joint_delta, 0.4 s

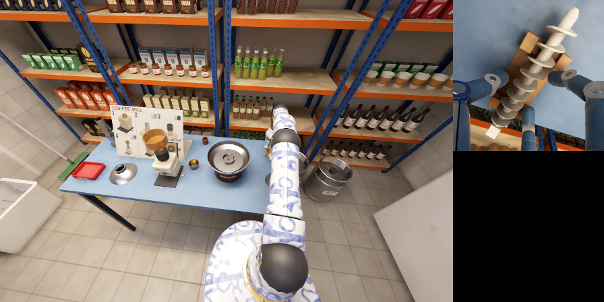R joints 19 70 -4 42 3 68 -90, 661 -230 35, 0 -1 -100, 37 93 -1, 55, tips 0 -36 147, 31 18 146, -31 18 146. Torso joints 530. Base. Camera 19 139 753, 67 -10 -74, -14 -99 0

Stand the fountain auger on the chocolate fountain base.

R500499500503500497500490t500505502i496497501m504497501 B500500500
